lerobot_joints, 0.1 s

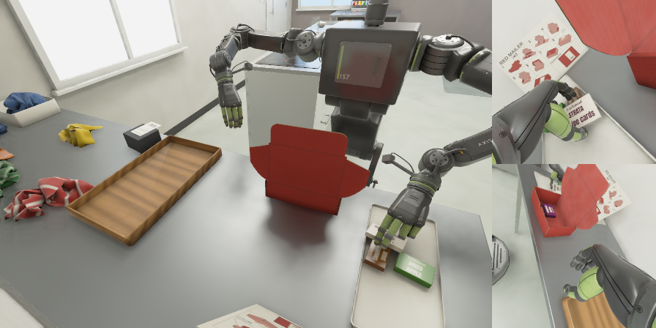R joints 32 95 -37 116 111 -53 -34, 377 -356 1022, -1 -1 -100, 65 76 -2, 40, tips 15 19 124, 21 74 126, 4 74 126, -13 74 122, -27 76 110. L joints 77 58 -109 108 10 -38 86, 531 223 891, 27 -7 -96, -94 21 -28, 72, tips 15 -4 124, 23 -91 125, 6 -91 125, -10 -40 66, -21 -39 59. Torso joints 469. Base. Camera 1053 153 1450, -65 -46 -60, -54 84 -6
{"right_j1.pos": 32.1, "right_j2.pos": 95.1, "right_j3.pos": -36.6, "right_j4.pos": 115.7, "right_j5.pos": 111.5, "right_j6.pos": -52.8, "right_j7.pos": -34.2, "right_grip.pos": 41, "right_thumb_x.pos": 14.7, "right_thumb_y.pos": 19.3, "right_thumb_z.pos": 124.5, "right_index_x.pos": 20.8, "right_index_y.pos": 73.7, "right_index_z.pos": 125.8, "right_middle_x.pos": 4.0, "right_middle_y.pos": 74.3, "right_middle_z.pos": 125.6, "right_ring_x.pos": -12.7, "right_ring_y.pos": 74.2, "right_ring_z.pos": 121.6, "right_little_x.pos": -27.3, "right_little_y.pos": 76.4, "right_little_z.pos": 109.6, "left_j1.pos": 77.5, "left_j2.pos": 58.1, "left_j3.pos": -109.1, "left_j4.pos": 108.4, "left_j5.pos": 10.4, "left_j6.pos": -37.6, "left_j7.pos": 86.0, "left_grip.pos": 75, "left_thumb_x.pos": 15.1, "left_thumb_y.pos": -3.7, "left_thumb_z.pos": 124.5, "left_index_x.pos": 23.4, "left_index_y.pos": -90.8, "left_index_z.pos": 125.2, "left_middle_x.pos": 6.4, "left_middle_y.pos": -90.9, "left_middle_z.pos": 125.1, "left_ring_x.pos": -9.9, "left_ring_y.pos": -40.1, "left_ring_z.pos": 65.8, "left_little_x.pos": -21.3, "left_little_y.pos": -38.9, "left_little_z.pos": 59.4, "t1.pos": 469.2, "forward.pos": 0.0, "left.pos": 0.0, "turn_left.pos": 0.0}

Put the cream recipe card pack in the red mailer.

{"right_j1.pos": 32.1, "right_j2.pos": 94.9, "right_j3.pos": -36.5, "right_j4.pos": 115.6, "right_j5.pos": 111.4, "right_j6.pos": -53.0, "right_j7.pos": -34.2, "right_grip.pos": 41, "right_thumb_x.pos": 14.8, "right_thumb_y.pos": 19.1, "right_thumb_z.pos": 124.5, "right_index_x.pos": 20.7, "right_index_y.pos": 73.2, "right_index_z.pos": 125.7, "right_middle_x.pos": 4.0, "right_middle_y.pos": 74.3, "right_middle_z.pos": 125.5, "right_ring_x.pos": -12.7, "right_ring_y.pos": 73.9, "right_ring_z.pos": 121.6, "right_little_x.pos": -27.3, "right_little_y.pos": 76.1, "right_little_z.pos": 109.6, "left_j1.pos": 77.3, "left_j2.pos": 57.9, "left_j3.pos": -109.0, "left_j4.pos": 108.3, "left_j5.pos": 10.2, "left_j6.pos": -37.6, "left_j7.pos": 86.1, "left_grip.pos": 66, "left_thumb_x.pos": 15.0, "left_thumb_y.pos": -8.6, "left_thumb_z.pos": 124.4, "left_index_x.pos": 23.4, "left_index_y.pos": -84.8, "left_index_z.pos": 125.2, "left_middle_x.pos": 6.3, "left_middle_y.pos": -85.9, "left_middle_z.pos": 125.1, "left_ring_x.pos": -9.9, "left_ring_y.pos": -40.0, "left_ring_z.pos": 65.8, "left_little_x.pos": -21.1, "left_little_y.pos": -38.8, "left_little_z.pos": 59.4, "t1.pos": 469.1, "forward.pos": 0.0, "left.pos": 0.1, "turn_left.pos": 0.0}
